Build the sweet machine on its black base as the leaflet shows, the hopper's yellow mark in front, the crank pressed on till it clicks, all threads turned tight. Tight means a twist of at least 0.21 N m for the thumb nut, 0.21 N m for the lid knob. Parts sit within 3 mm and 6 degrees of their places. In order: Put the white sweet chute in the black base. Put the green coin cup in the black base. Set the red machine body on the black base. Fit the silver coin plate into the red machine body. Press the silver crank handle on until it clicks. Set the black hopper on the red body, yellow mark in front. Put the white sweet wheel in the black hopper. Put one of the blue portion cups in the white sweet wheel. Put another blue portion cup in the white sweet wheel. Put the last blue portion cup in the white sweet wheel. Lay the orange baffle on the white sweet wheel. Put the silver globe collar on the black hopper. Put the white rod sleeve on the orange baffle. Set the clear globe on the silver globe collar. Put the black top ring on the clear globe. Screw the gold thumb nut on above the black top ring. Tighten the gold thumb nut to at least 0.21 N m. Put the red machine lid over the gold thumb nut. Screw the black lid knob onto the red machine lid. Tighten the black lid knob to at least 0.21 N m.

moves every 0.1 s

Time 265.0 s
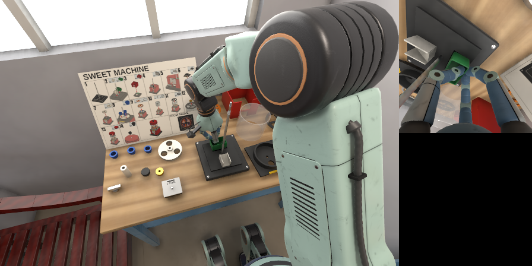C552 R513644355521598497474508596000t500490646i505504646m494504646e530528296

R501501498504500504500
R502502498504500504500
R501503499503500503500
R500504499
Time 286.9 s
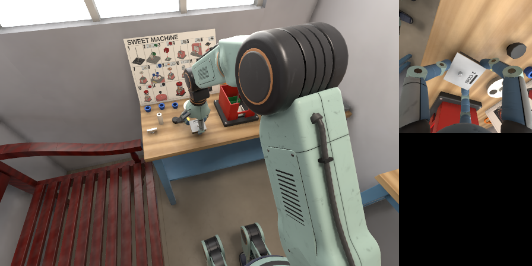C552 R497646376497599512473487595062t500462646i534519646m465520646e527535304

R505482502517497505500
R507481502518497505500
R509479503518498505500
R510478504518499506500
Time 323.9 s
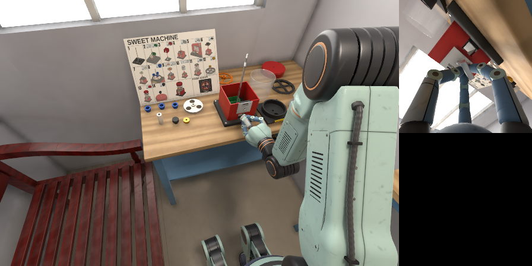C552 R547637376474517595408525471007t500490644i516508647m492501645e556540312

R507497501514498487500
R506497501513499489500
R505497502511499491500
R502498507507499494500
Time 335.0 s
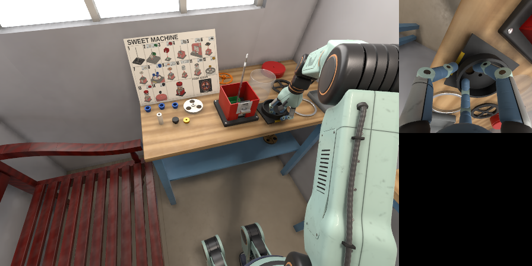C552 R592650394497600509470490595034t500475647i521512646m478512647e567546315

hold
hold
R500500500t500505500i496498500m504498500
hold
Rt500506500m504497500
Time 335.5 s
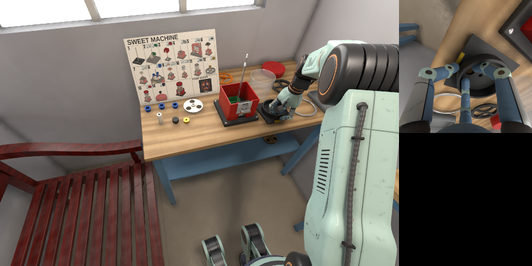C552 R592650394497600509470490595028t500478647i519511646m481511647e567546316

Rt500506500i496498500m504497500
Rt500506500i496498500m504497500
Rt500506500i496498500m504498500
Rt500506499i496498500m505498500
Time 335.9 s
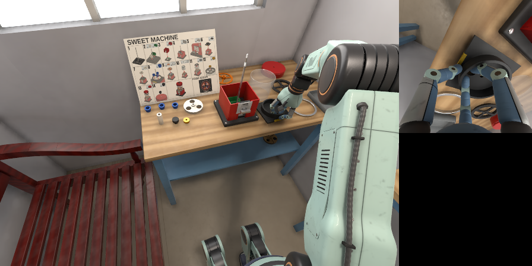C552 R592650394497600509470490595017t500484647i515509646m485508647e567546316

Rt500501499i496497500m505498500
Rm505497500
Ri496497500m505496500
Ri496497500m505496500
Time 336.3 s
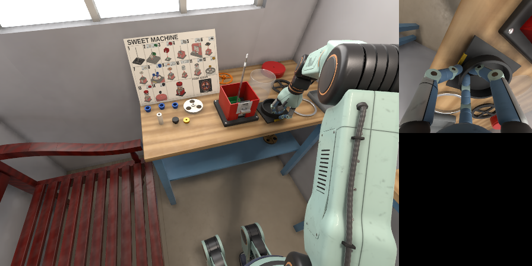C552 R592650394497600509470490595011t500485647i511507647m490506647e567546316

Ri496497500m505496499
Ri495497500m505496499
Ri495497500
Ri498499499m502498499
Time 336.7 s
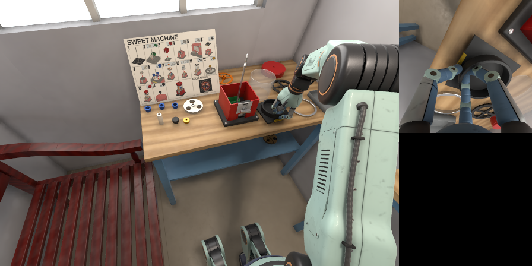C552 R592650394497600509470490595006t500484647i508505648m494504648e567546316

Rt500509496i490494492m511493492
Rt500517491i481488484m521488484
Rt500522488i475485479m526485478
hold
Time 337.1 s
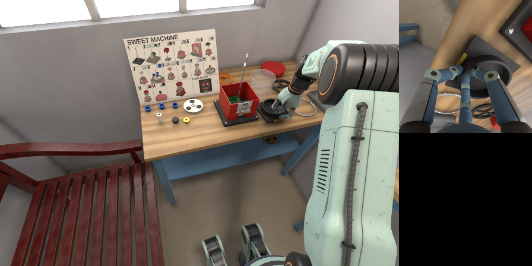C552 R592650394497600509470490595001t500486646i506503645m495503646e567546316

hold
R499488500
R498475500t500517490i479488484m522487482
R495461500t500513493i483490488m518489487
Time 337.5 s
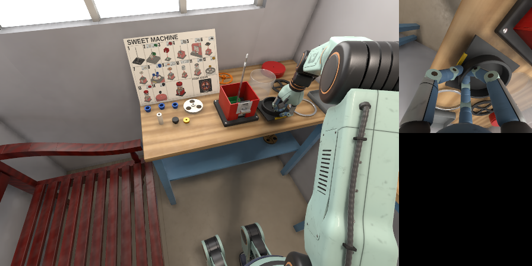C552 R591645394497600509470490595001t500487646i506504645m495503646e567544314

R493452499501501500500t500514492i482489487m519489486
R491446499t500516491i479488484m521487483
R489446499500501501500t500519490i477486482m524486481
R488446500500501501500t500519489i476486481m525485479
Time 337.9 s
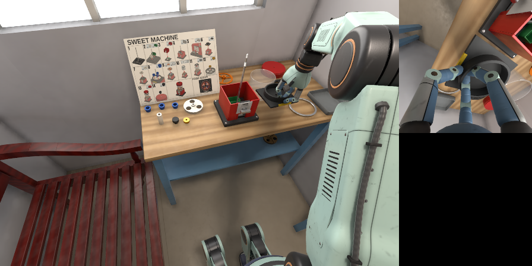C552 R587623394497599510471489595001t500487646i506504646m495503646e563536308

R487446500
R486446500501501500500
R484448501
R481449502500501500500
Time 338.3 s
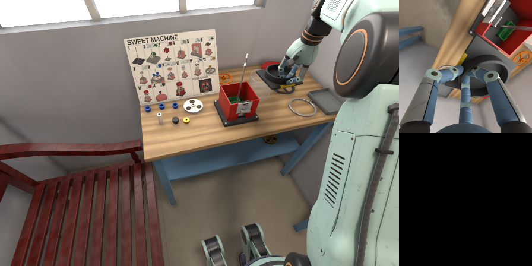C552 R581600394497599511472488595001t500487645i506504646m496503646e560531303

R479449502500501500500
R475451502500501501500
R470456503500501501500
R462464504
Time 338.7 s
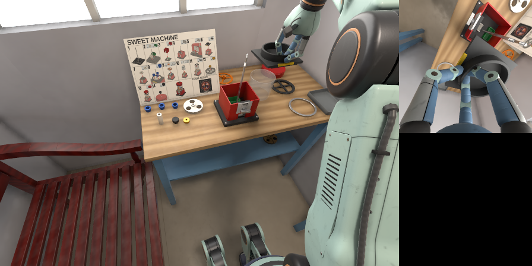C552 R571579395497599511474488596001t500487645i506504646m496503646e557532304

R456473503501501500500
R455488501
R457500499
R469506497
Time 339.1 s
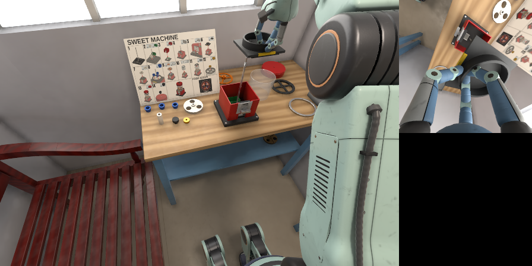C552 R552572396498599512475488596001t500487645i506504646m496503646e550531304

R481507496
R491504497
R497501499
R500500500500500501500
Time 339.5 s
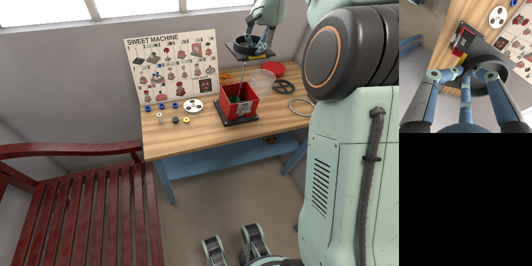C552 R546574395497599512475488596001t500487645i506504646m496503646e548530302

hold
hold
hold
hold
R501501500501500500500
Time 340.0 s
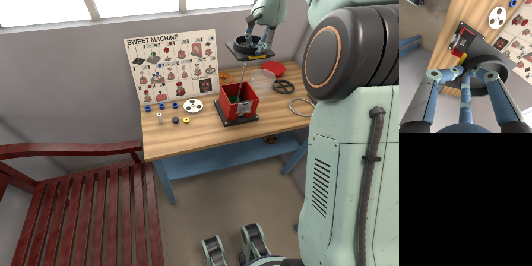C552 R546574395497599512475488596001t500487645i506504646m496503646e548530302

R501503500502500500500
R500504500502499501500
R500505500502499501500
R501506500502499501500
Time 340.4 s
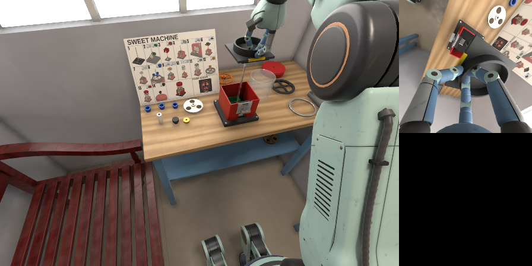C552 R546577395496599515474485595001t500487645i506504646m496503646e548528300

R500505500502499501500
R500505500502500500500
R500505500502500500500
R500505499
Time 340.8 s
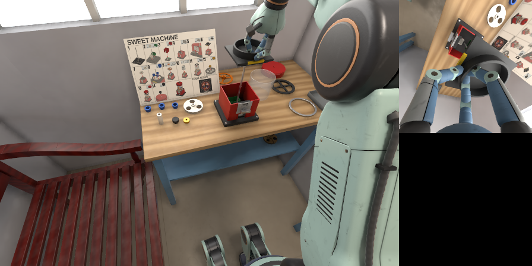C552 R547579395495598517474482595001t500487645i506504646m496503646e548526298

R500505499
R500505500
R500506500
R500506500
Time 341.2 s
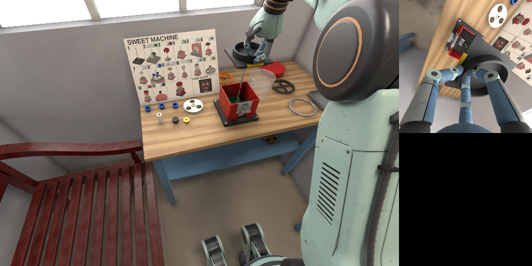C552 R547582395495598517474482595001t500487645i506504646m496503646e548526297

R500505500
R500505500
R500505500
R500505500
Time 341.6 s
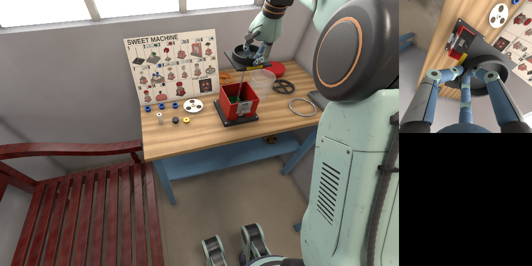C552 R547584395495598517474482595001t500487645i506504646m496503646e548526297

R500505500
R500506500
R500506500
R500505500
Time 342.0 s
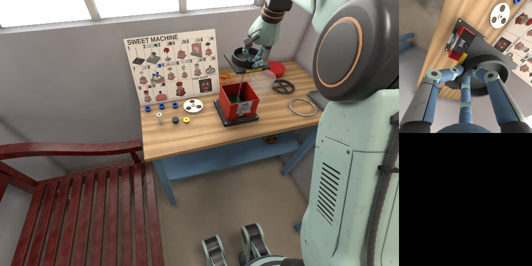C552 R547587395495598517474482595001t500487645i506504646m496503646e548526297

R500505500
R500505500
R500505500
R500505500
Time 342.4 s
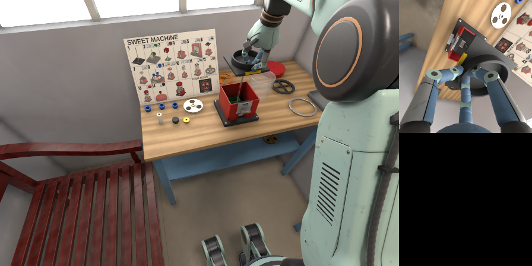C552 R547589395495598517474482595001t500487645i506504646m496503646e548526297

R500505500
R500503500
hold
hold
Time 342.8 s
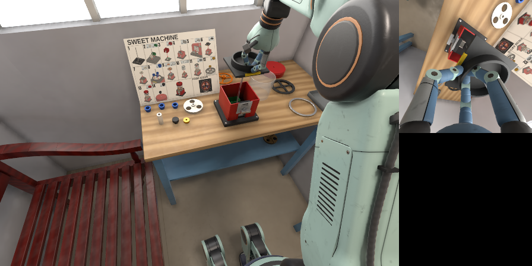C552 R547590395495598517474482595001t500487645i506504646m496503646e548526297

R500508499
R500516499
R500519500
R500520501
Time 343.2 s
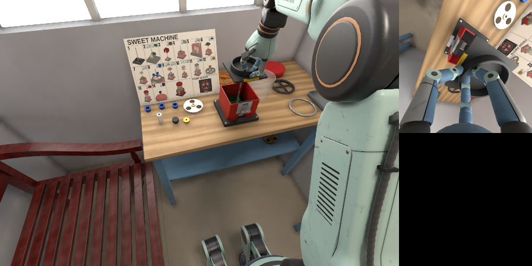C552 R546597395495598517474482595001t500487645i506504646m496503646e548526297

R500519500
R500519500
R500519500
R500519500
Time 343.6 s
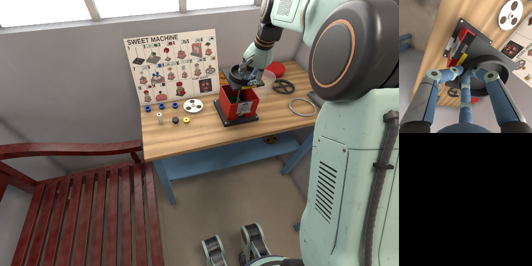C552 R546606395495598517474482595001t500487645i506504646m496503646e548527298

R500519499
R500519500
R500519500
R500519500
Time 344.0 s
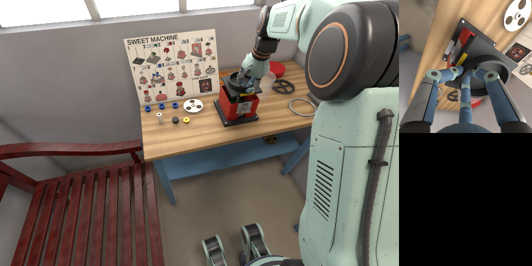C552 R546614395495598517474482595001t500487645i506504646m496503646e548528300

R500515500
R500511500
hold
R500501500
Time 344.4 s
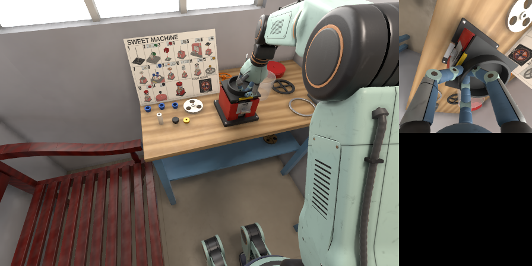C552 R546618395495598517474482595001t500487645i506504646m496503646e548529301

hold
hold
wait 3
R501500500501500500500
R501502499502500501500
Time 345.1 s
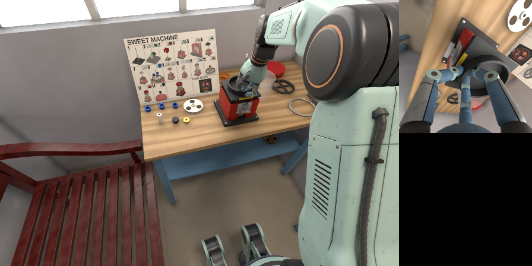C552 R546618395495598517474482595001t500487645i506504646m496503646e548529301

R501503499503500501500
R501502499503500501500
R501502499
R501503499501501500500
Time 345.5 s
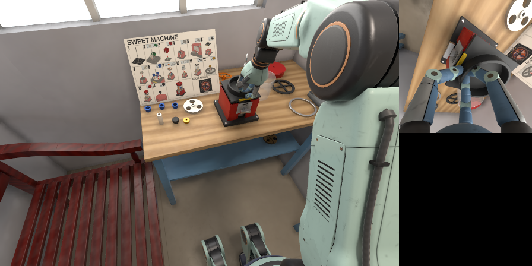C552 R547619394494598521474478594001t500487645i506504646m496503646e548528299

R500503500
hold
R499501500
R498500499
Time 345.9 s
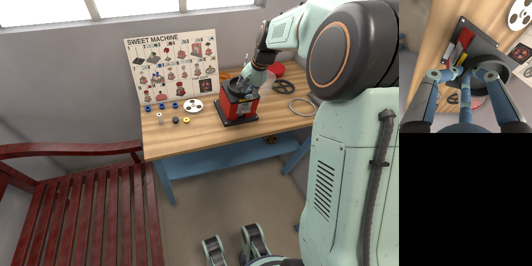C552 R547620394494598521474478594001t500487645i506504646m496503646e548528299

R498501499
R500501500
R501502500500499500500
R502502499
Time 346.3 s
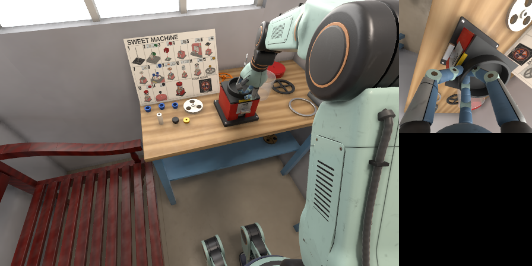C552 R546621394494598521474478594001t500487645i506504646m496503646e548528299

R502502499498498500500
R502501499496497499500
R501500500496499499500
R499500500497502499500
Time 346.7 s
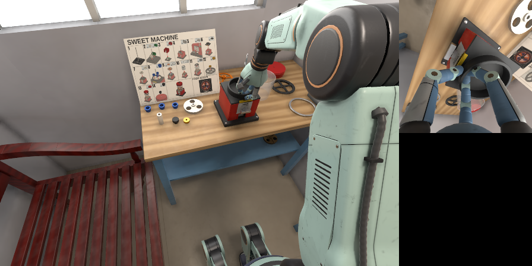C552 R547622394494598517471482594001t500487645i506504646m496503646e548529301

R498501499498504499500
R498501499499505499500
R499500499500502500500
R501500500500498501500
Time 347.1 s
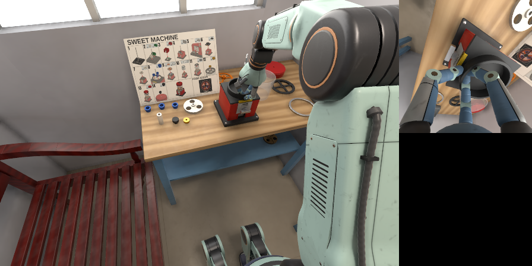C552 R546622394496599516476484596001t500487645i506504646m496503646e547530302

R501500501501497501500
hold
R500500500501500500500
hold
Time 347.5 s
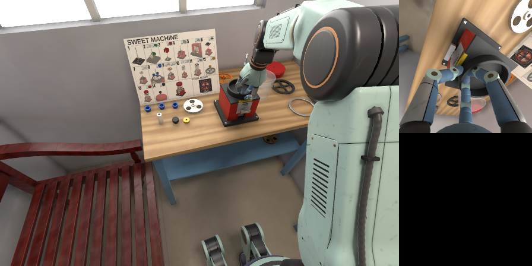C552 R546622395495598517474483595001t500487645i506504646m496503646e548530302

hold
R500500500501500500500
hold
hold
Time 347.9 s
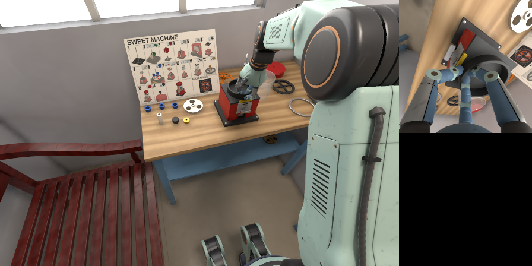C552 R546622395495598517474482595001t500487645i506504646m496503646e548530302

Ri477486481
Rt500513493i484490488m516490487
Rt500501498i500499497m500499496
Rt500493501i511506501m488506500
Rt500492501i513507501m486507501
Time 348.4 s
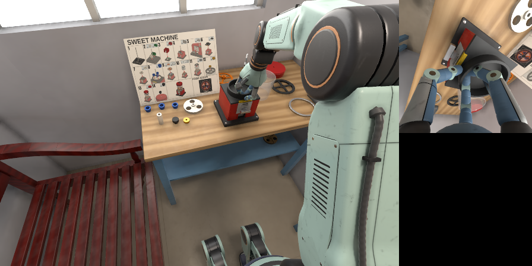C552 R546622395495598517474482595010t500483645i510507645m491506645e548530302

R500500500t500492502i514507502m486507502
Ri511505501
R500501500t500497501i508503501m495502501
R500499500t500501500
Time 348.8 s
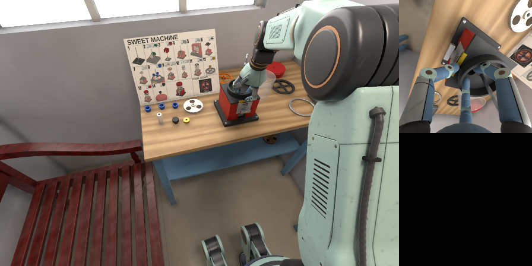C552 R546622395495598518474482595030t500477647i520513646m481512646e548530302

R500489499i504500501
R497478497
R484476491500501500500i499498500m501499500
R469483486t500493500i502502500m496503500
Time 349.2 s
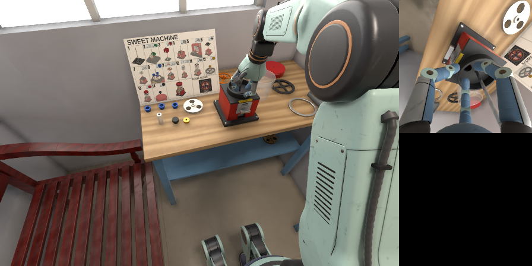C552 R542614392495598518475482595031t500479647i523512647m480512647e546527298

R457494489500501500500t500492500m495503500
R451504496500501500500
R450515504501502500500
R452523511
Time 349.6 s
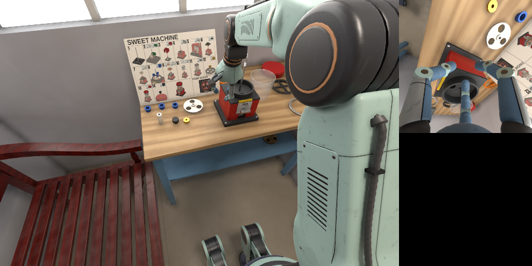C552 R521617391496598519477481595042t500471647i525514647m475515647e540527297

R456528515500501500500
R460531518500501500500
R463534520501502501500
R466535521
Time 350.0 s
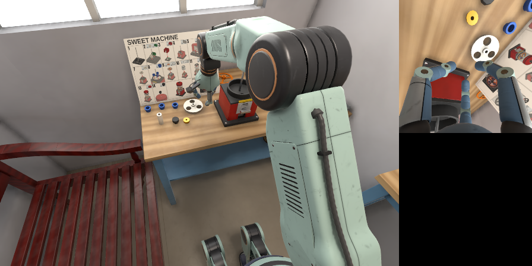C552 R506629398496598519478481596042t500471647i525515647m475515647e532538307

R470535519501501500500
R475532516501501500500
R482524511
R489516506
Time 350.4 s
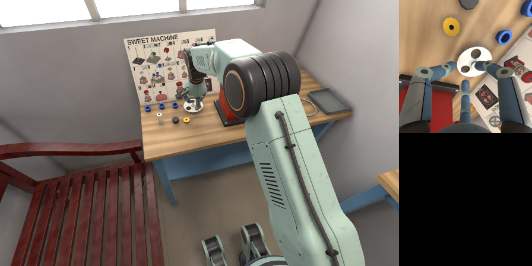C552 R494643405497598519480480596042t500471647i525515647m475515647e525551316

R495508502
R499502501
hold
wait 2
R500508500
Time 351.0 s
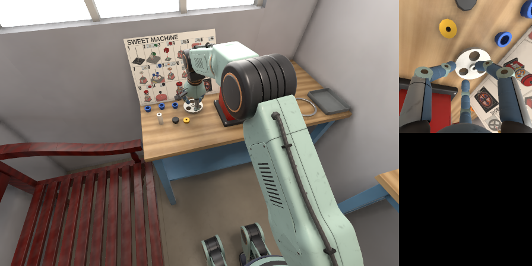C552 R493644406497598520480480596042t500471647i525515647m475515647e525552317

R500515499
R500517499
R500514500
R500511500
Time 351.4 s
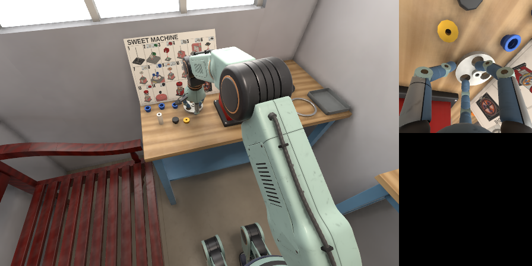C552 R493651406496598520480480596042t500471647i525515647m475515647e524555318

R500508500
R500505500
hold
hold
Rt500506500i495497500m505497500
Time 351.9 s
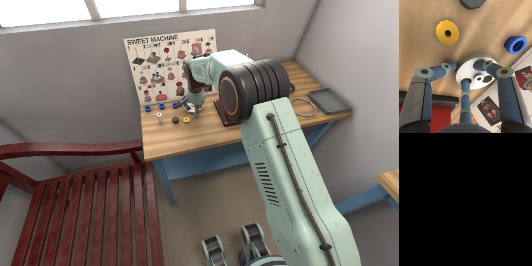C552 R493653406496598520480480596042t500471647i525515647m475515647e524556319

hold
Rt500506500i495497500m505497500
Rt500506500i494497500m506497500
Rt500501499i499499499m506497499
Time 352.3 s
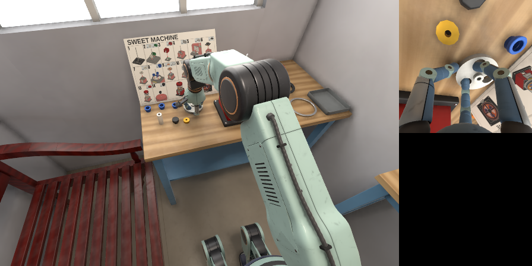C552 R493653406496598520480480596031t500477647i521512648m480512648e524556319

Rt500504498i495497497m505497497
Rt500509496i487492494m512493494
Rt500516493i481489490m517490490
Rt500517493i480489490m518489490
Rt500515493i486491492m512491493
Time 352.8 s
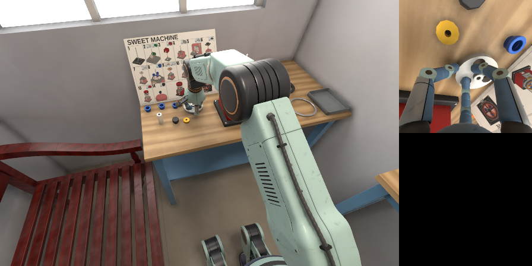C552 R493653406496598520480480596025t500478647i517511646m484510645e524555319

Rt500515493i484490491m515490491
Rt500516493i483489491m516490491
hold
R500499500
R502490500
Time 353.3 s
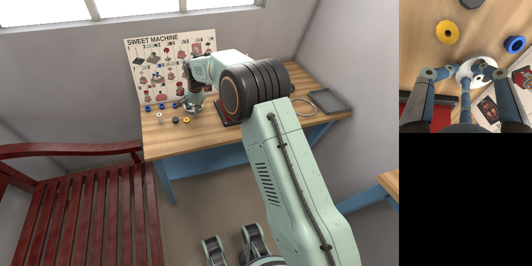C552 R493652405496598520480480596024t500478646i517511646m484510645e524555318

R504477499500500501500
R510464498501500501500
R515454496
R517449496502500500500
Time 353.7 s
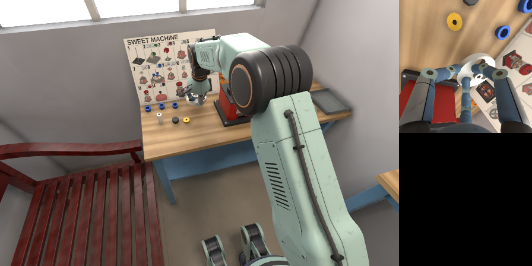C552 R498636404495598521480478595023t500481645i517512647m484511646e527547314

R518448496502500500500
R520448496502499500500
R520449496502499501500
R521450496502499501500
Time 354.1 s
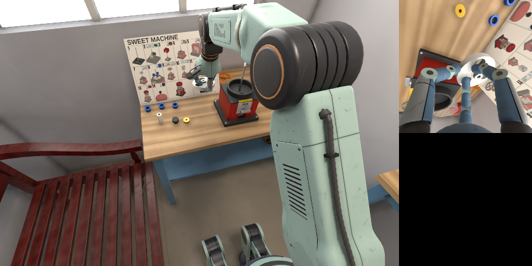C552 R506616403494597524479475595023t500481645i517512647m484511646e533536306

R522449496502499500500
R523450496503500500500
R524451496503500500500
R527453496503499501500
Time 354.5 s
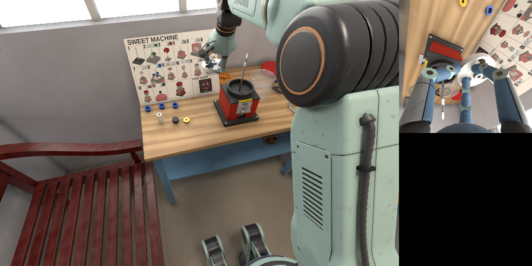C552 R517592401493596529479470593023t500481645i517512647m484511646e538528298

R530456495503499501500
R536460495503499500500
R541467494503499500500
R543482495503500501500
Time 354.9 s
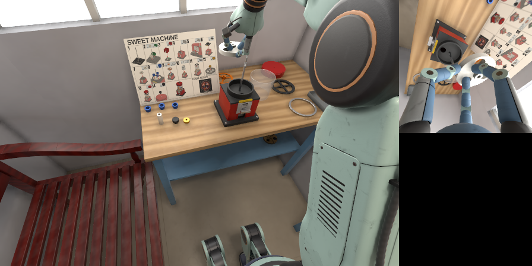C552 R533576399492594533478466591023t500481645i517512647m484511646e544523292

R541495495503500501500
R531503496
R519505498
R509504499501500499500
